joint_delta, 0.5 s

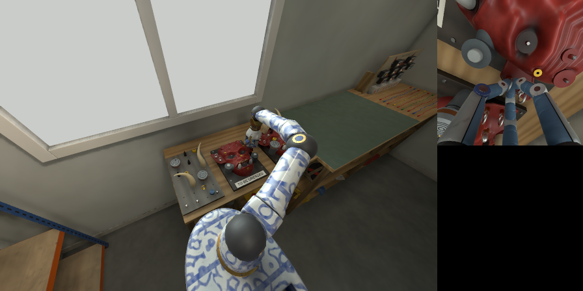R joints -104 -71 -112 74 -65 76 -7, 475 -392 926, -1 -1 -100, 100 -4 -1, 0, tips 0 -4 146, 5 3 146, -5 3 146. Torso joints 586. Base. Camera 9 112 1611, 60 -34 -72, -49 -87 0

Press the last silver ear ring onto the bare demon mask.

R499499501498500498499524t500484501i511506500m488506500 B500500500
